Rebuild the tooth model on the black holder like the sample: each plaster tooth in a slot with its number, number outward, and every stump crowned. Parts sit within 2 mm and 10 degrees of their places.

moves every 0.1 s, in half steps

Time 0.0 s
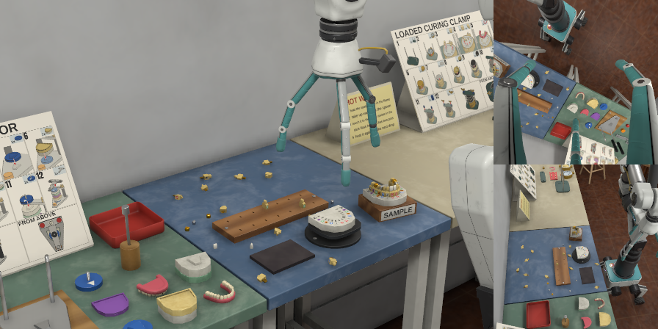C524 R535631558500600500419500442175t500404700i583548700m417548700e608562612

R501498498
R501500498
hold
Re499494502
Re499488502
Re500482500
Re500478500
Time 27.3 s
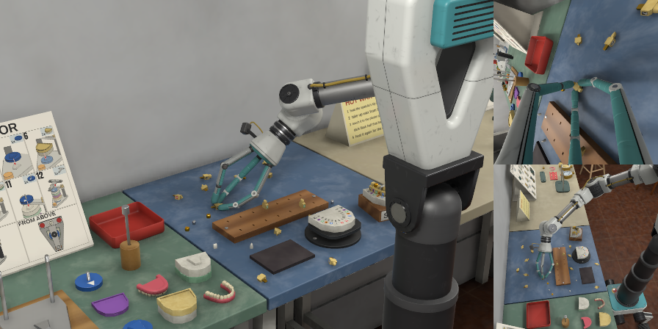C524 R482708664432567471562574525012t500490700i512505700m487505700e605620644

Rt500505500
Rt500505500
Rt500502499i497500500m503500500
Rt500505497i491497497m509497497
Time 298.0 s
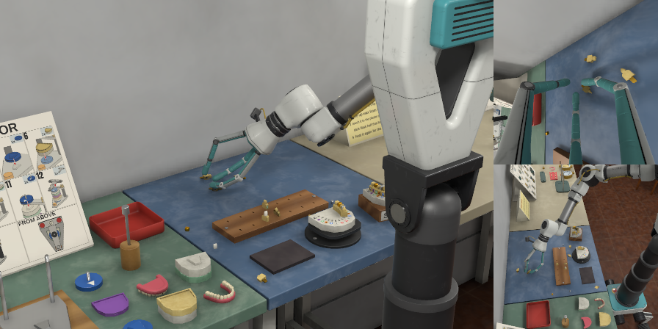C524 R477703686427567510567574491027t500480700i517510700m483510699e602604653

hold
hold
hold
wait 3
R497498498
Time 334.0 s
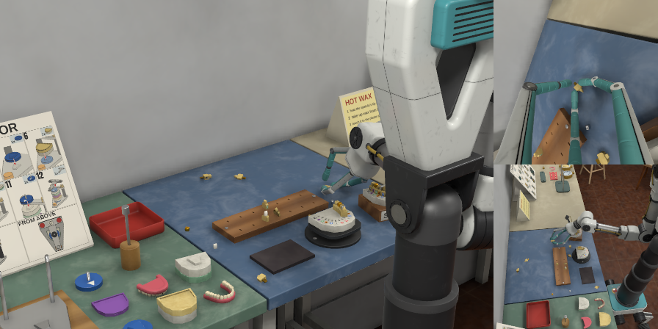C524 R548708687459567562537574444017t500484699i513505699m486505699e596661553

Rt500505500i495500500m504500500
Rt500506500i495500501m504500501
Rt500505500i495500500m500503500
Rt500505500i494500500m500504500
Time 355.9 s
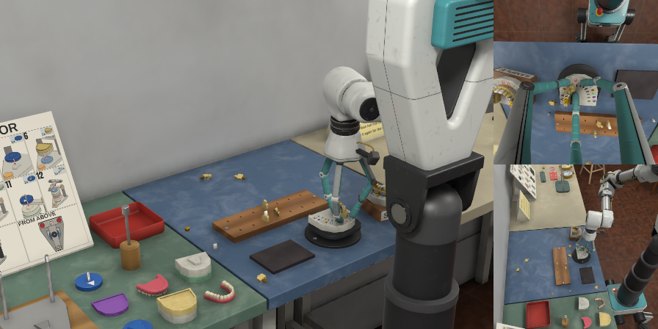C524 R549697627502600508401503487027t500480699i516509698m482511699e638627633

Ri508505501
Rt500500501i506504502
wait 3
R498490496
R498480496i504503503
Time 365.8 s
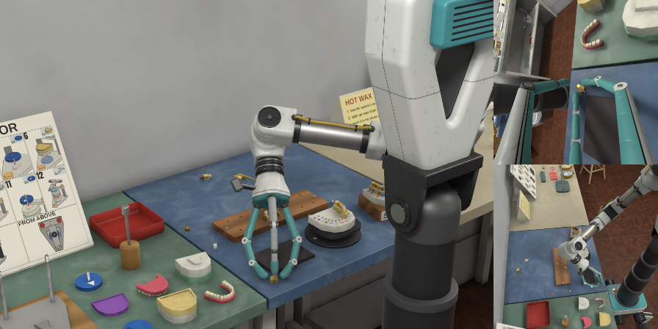C524 R511706585503567425497575567028t500480700i518510699m482511699e597648613

R499514502503494500500e490486523
Re496490515
Ri500502501
R501504498500500500500
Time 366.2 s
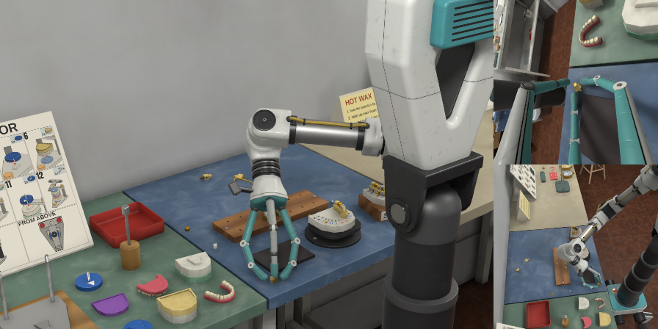C524 R511708586505567426495574567026t500480700i517507699m482507699e596646616

Ri500504501m501504501
Ri500505501m501505501
Rt500503500i498503501m503503501
Rt500505500i496501501m505501501
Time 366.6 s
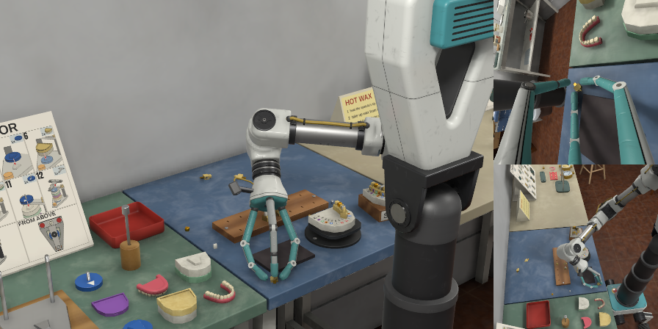C524 R511708586505567426495574567023t500482700i517507699m483506699e595646616

Rt500505500
R501502496t500505500i495500500m505500500
Rt500505500i495500500m505500500
Rt500505500i495500500m505500500
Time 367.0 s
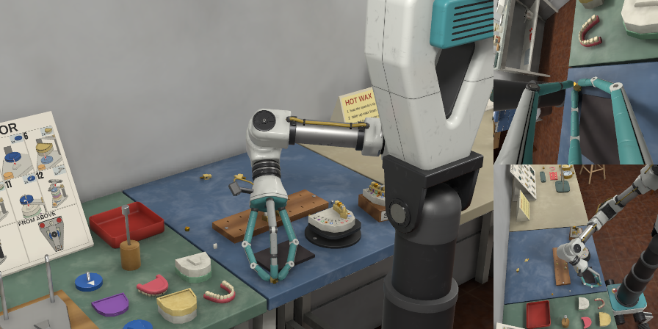C524 R511708586505567426495574567012t500489700i513505699m488504700e596646616

Rt500505500i500503500m501502500
Rt500505500i500503500
Rt500505500
Rt500501499i497501499m503501499
Rt500504498i492498498m509497498
Rt500507497i488495496m513495496
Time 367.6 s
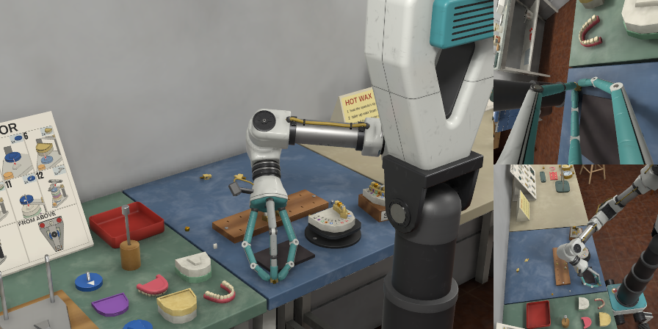C524 R511708586505567426495574567007t500495699i512505699m488504699e596646616

hold
Ri489498497
Rm513495495
Ri491500497
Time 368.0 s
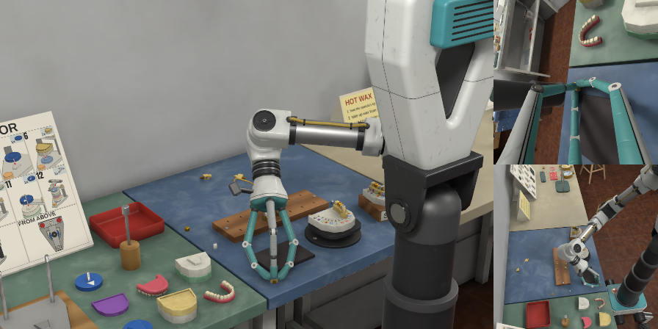C524 R511708586505567426495574567003t500498698i510502698m489504699e596646616

hold
hold
R500498497
R500494497i490501497
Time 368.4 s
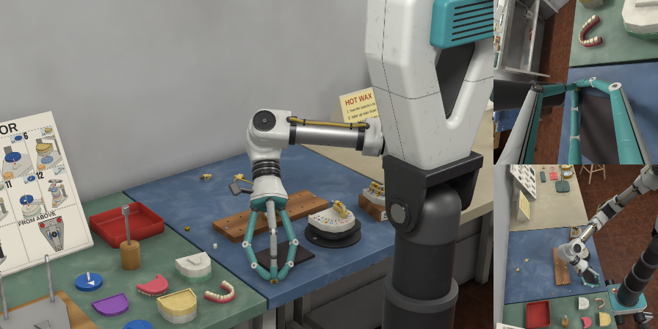C524 R511708586505567426495574567003t500498698i510502698m489503699e596646616

R500488497
R500482500501500498500
R502470507508500496500t500502499i489496497m511498497
R504458518519502492500t500502499i491494497e508478536
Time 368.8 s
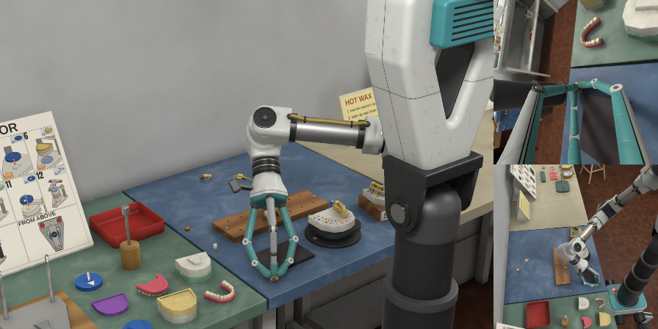C524 R511706586505568427496574567001t500500697i509507699m491500698e596646616

R509450542538506483500e509458562
R515448566556510475500e503434587
R520454590571514468500e494418595
R524464602581518465500e481402598
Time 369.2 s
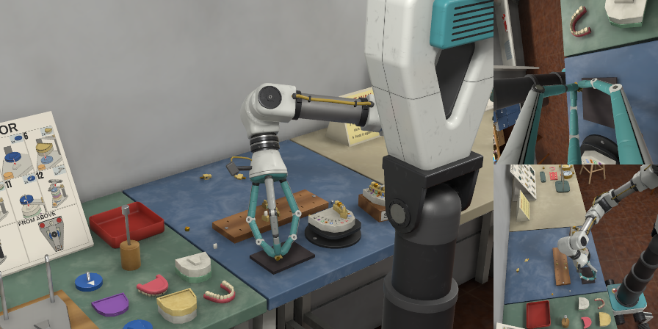C524 R514699597512584447507553585001t500500697i510506699m491500698e597637628

R526474609586520469500e473402587
R526480612589520471500e463400577
R526484612589520474500e454398565
R525488614590520477500e445400554
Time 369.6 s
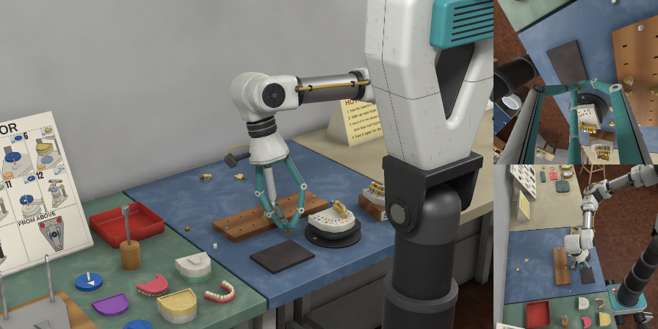C524 R519697618525596490524504597001t500500697i510506699m491500698e591621641

R527494615592520481500e444426531
R527500615591520485500e450460510
R526508609591518488500e456492489
R523518600589516491500e457512478
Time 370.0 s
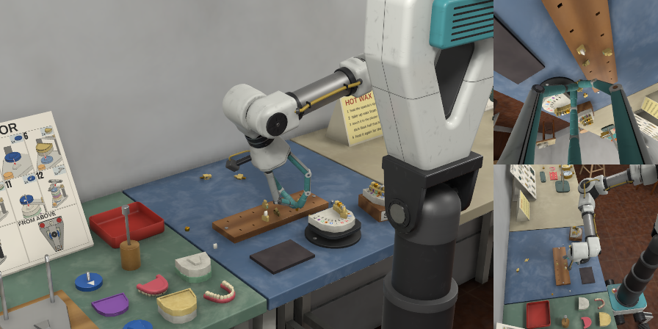C524 R525696641537587534532454583001t500500697i510506699m491500698e583612645

R517530575572510494500
R511536548551506498500
R506528525528502499500
hold
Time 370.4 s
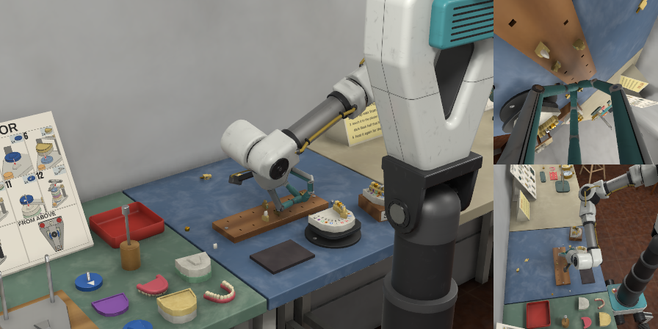C524 R528700653542570558534429561001t500500697i510506699m491500698e577616641

hold
hold
hold
hold
R500498497502500501500
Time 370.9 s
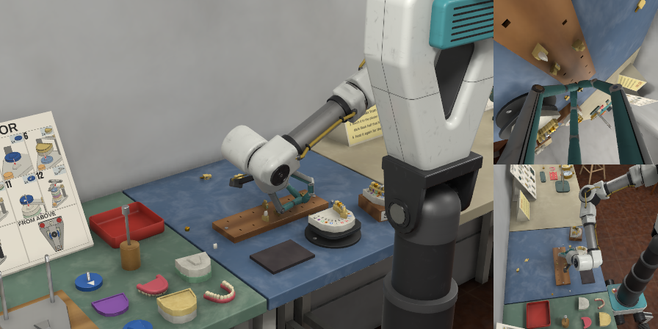C524 R528701653542569560534428560001t500500697i510506699m491500698e577616640

hold
hold
R500498497500500500500
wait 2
R500502497498500493500
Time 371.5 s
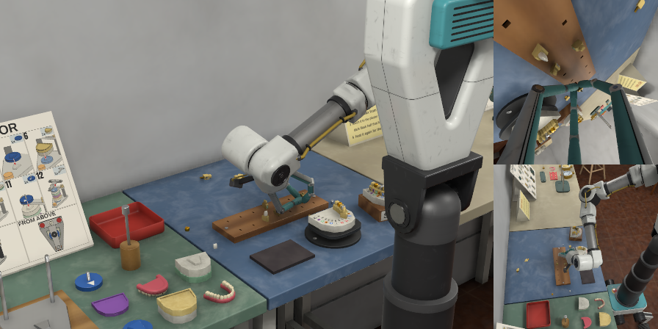C524 R528701653541569560534427560001t500500697i510506699m491500698e577616640

R498504496494498488500
R498508496
R497510498
R500510497
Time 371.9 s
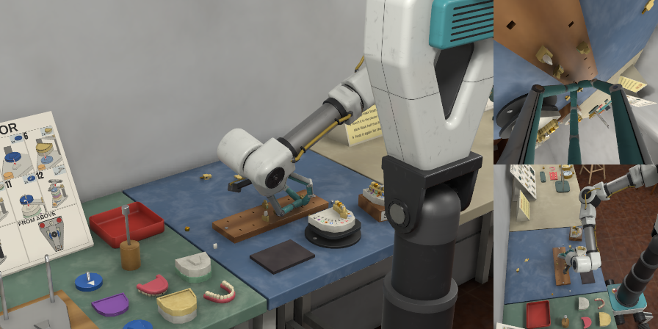C524 R528703653544568558530428562001t500500697i510506699m491500698e575617639

R500508497
R500504497
R500502497
hold
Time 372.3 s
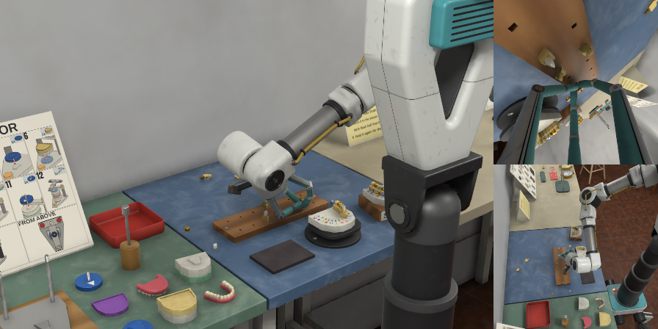C524 R528704653544568558530428562001t500500697i510506699m491500698e575617638

hold
hold
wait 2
R498500499
hold
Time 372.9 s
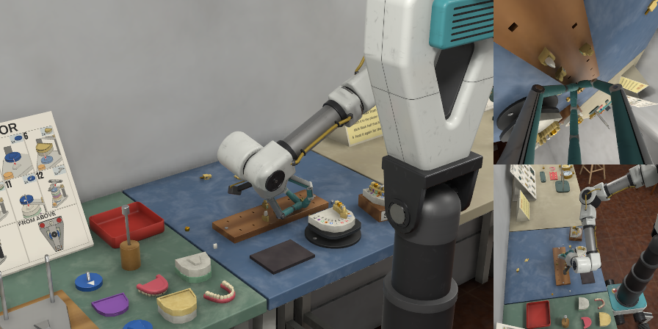C524 R528704653544568558530428562001t500500697i510506699m491500698e575617638

R500502497
hold
R500502497
R500502497
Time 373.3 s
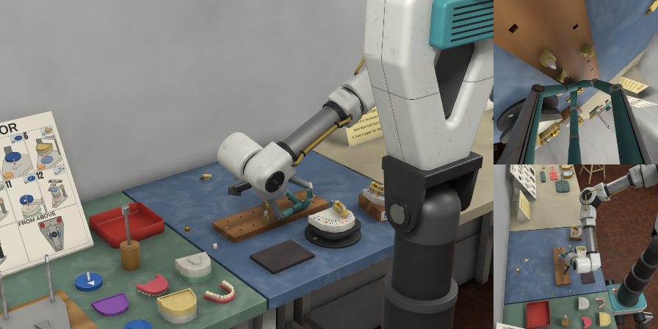C524 R528705653544568558530428562001t500500697i510506699m491500698e575618638

hold
hold
hold
hold
Rt500500499i492495497m508501498
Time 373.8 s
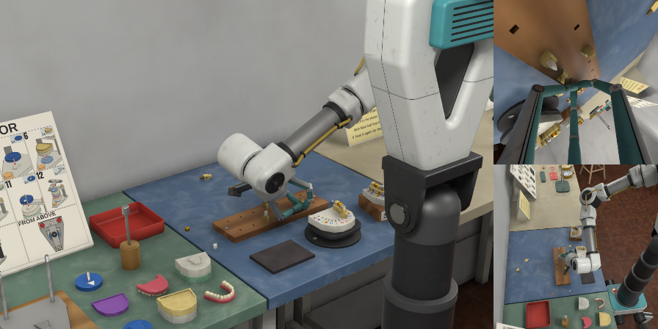C524 R528705653544568558530428562001t500500697i510506699m491500698e575618638

Rt500492501i498498498m502504499
Rt500484502i505502500m494509501
R501500498t500482503i507504501m492510502
R500502497t500481504i507504501m492507502
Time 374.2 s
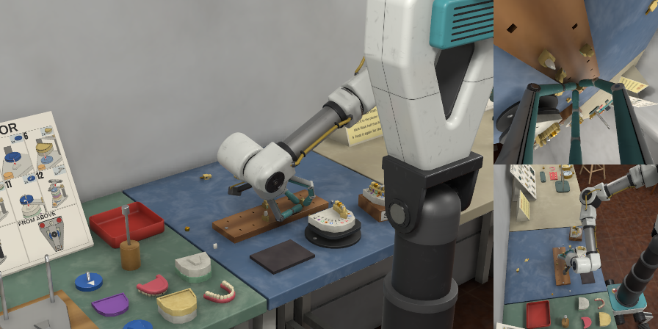C524 R528705653544568558530427562012t500494696i514508699m486508699e575618638

Rt500480505i503502501m496502501
Rt500478505i501501500
Rt500476505
Rt500474506
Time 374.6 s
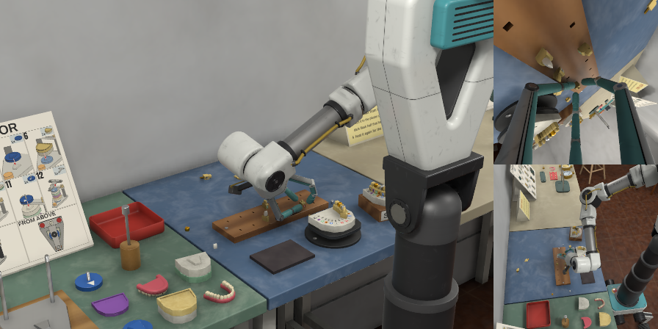C524 R528704654544568559530427561020t500491696i517510700m483510700e575618638

Rt500472506
R498508493497500500500t500471506
R498506493495502504500t500470506
R499504494487508510500t500470506
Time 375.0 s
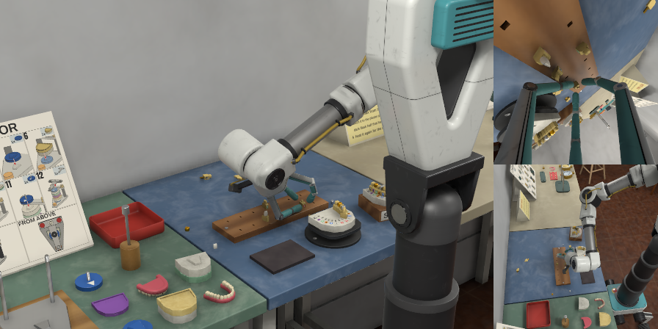C524 R528704654544569557532428562022t500488697i518510700m483510700e575617639

R501500498480512520500e542486527
R502498501473518530500t500471506
R504496505467522538500
R505496506462526541500
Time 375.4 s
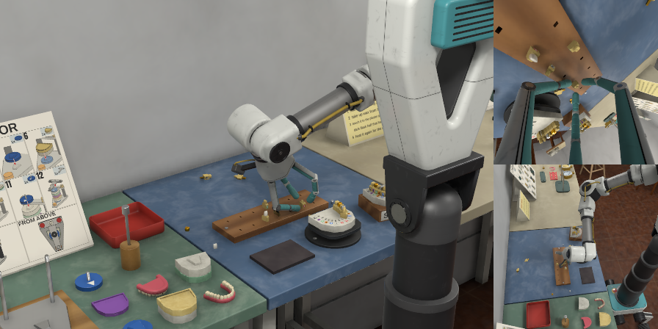C524 R528703654536583542549444567026t500482698i518510700m483510700e584614644

R507496508461528543500t500476505e607482537
R507498510461528543500e609482531
R508500509459528545500e612484524
R510504510459528545500
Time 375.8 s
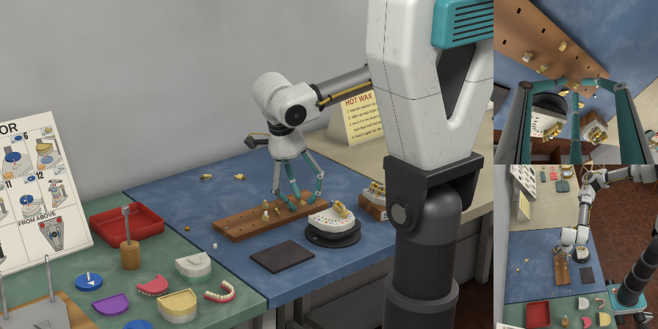C524 R529702655519597518570474567033t500472701i518510700m482510700e601611649

R511506508461528546500t500486502
R510506507468522536500t500492501
R505504504480514523500t500497501
Rt500504500
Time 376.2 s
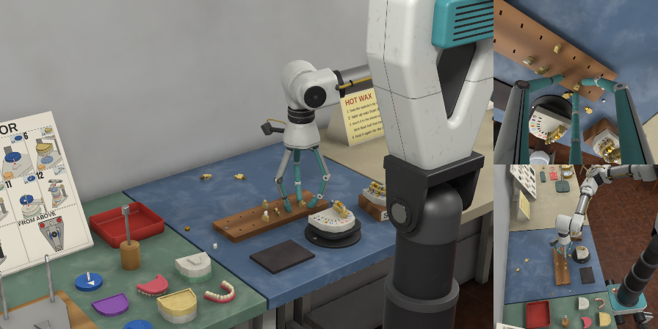C524 R529704655501600500580499560038t500464703i518510700m482510700e617611649

Rt500508499
Rt500511498
Rt500511498
hold
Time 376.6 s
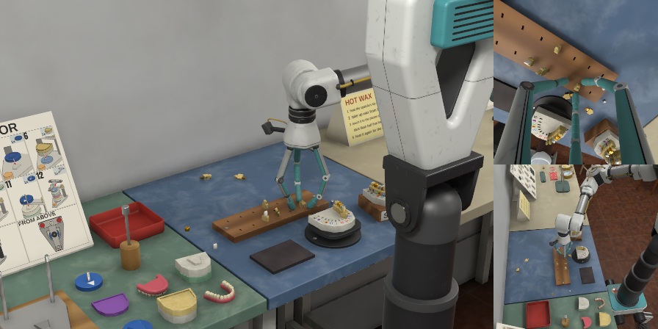C524 R529704655500600500580500560029t500478700i518510700m482510700e618611649

Rt500504499
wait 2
R500488497t500502499i498499499m503499499
R500478497t500506498i492496497m508495497
R500462497t500501500i499499500m502499500
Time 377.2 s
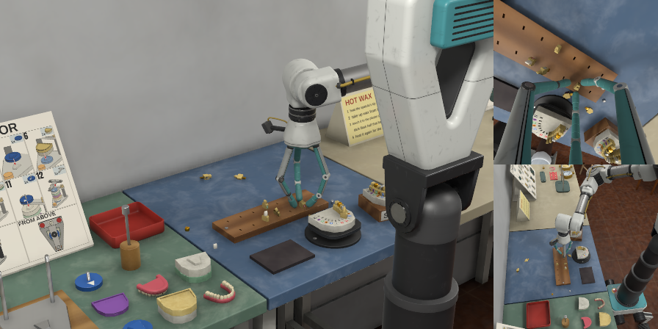C524 R529703655500600500580500560020t500483699i514509698m486508698e618610649

R502454497t500503499i496497499m504497499
R511454498500504500500t500499501i502501501m497502501
R527464498500508500500i502501501
R556482499500512500500m497502501e559480501
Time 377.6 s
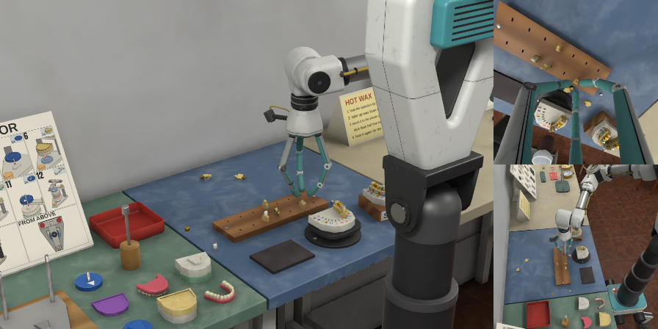C524 R530696655500600500581500558020t500483699i514508699m486508699e621608650

R582502501500516500500e579482494
R596518502500518500500e591484488
R599528501500518500500e590488483
R578534499500516500500
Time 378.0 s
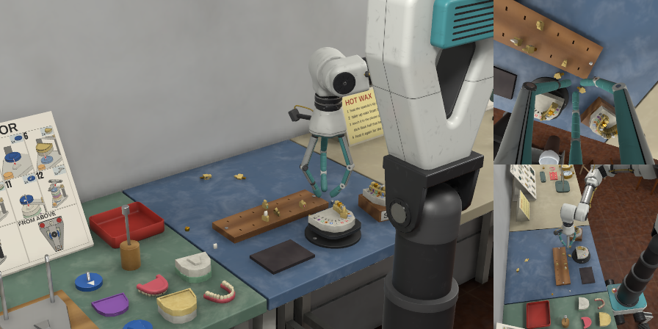C524 R542697656500600500586500552022t500483699i515509699m485509699e634605649

R556536499500512500500
R527526498
R511514498
hold
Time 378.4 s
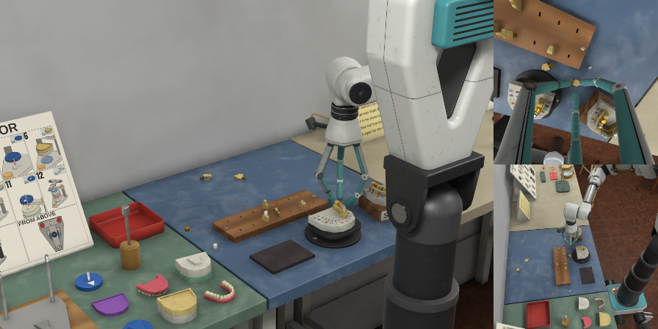C524 R551703656500600500589500546022t500483699i515509699m485509699e639606647

hold
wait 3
R500500497i499500500m501500500
R500504497t500505498i494497498m506497498
R500510497t500502500i499499500m501499500
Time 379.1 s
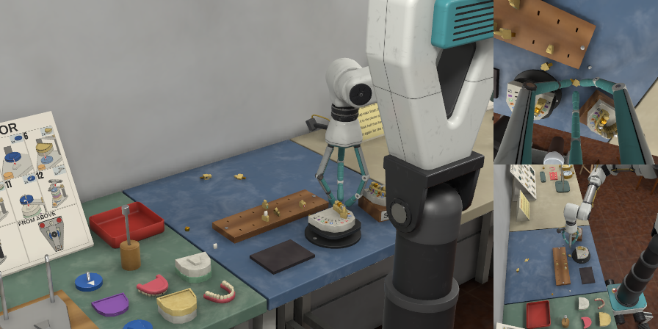C524 R552703656500600500589500546018t500484699i513508699m487508699e639606646

R500514497t500501500i499499500m501499500
R501518498t500504499i494497498m506497498
R501518498t500501500i499500500m501500500
R501518498t500503499i496498499m504498499
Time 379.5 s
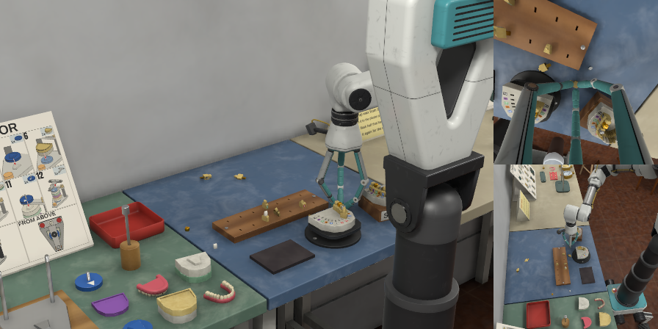C524 R552706656500600500589500546009t500488698i509505698m491505698e639607646

R500514497t500498501i504502502m496502502
Rt500498501
hold
R503506492m495502503
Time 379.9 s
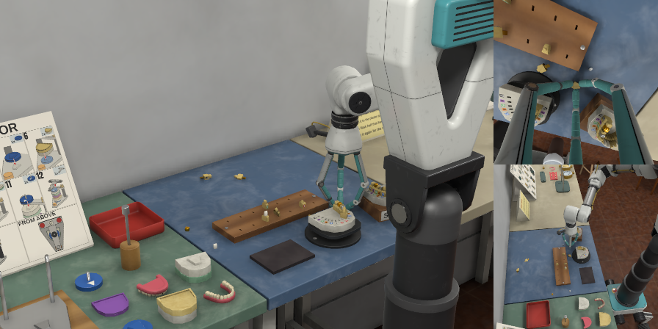C524 R552707656500600500589500546013t500487699i512507699m491506698e639608646

R507506488t500498501
R512506481m494503503
R513500480m498501501
R514498478m500500499
